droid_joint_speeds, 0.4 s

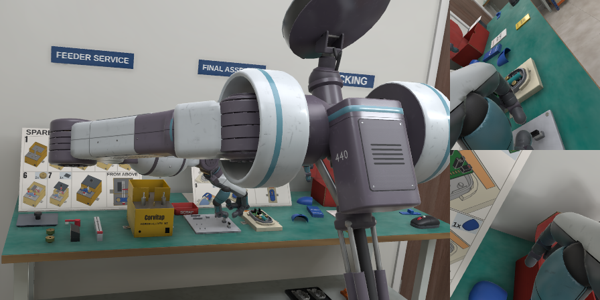R joints 120 54 -105 83 53 -70 67, 867 -479 123, -10 -18 -98, 86 -50 0, 40, tips 21 16 153, 21 100 155, 9 54 93. L joints 101 42 -93 113 75 -42 -17, 626 -23 44, 17 -2 -98, -7 100 -3, 2, tips 24 -42 133, 27 -75 136, 8 -54 93. Torso joints 436. Base. Camera -741 604 563, 90 -39 -19, -38 -92 9

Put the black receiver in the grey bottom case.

[0.00, 0.00, 0.00, 0.00, 0.00, 0.00, 0.00, 0.66, 0.000, 0.000, 0.000, 0.000, 0.000, 0.000, 0.000, 0.000, 0.000, -0.04, -0.01, -0.05, -0.03, -0.05, 0.06, 0.00, 0.98, 0.000, 0.000, 0.000, 0.000, 0.000, 0.000, 0.000, 0.000, 0.000, 0.002, 0.000, 0.000, 0.000]
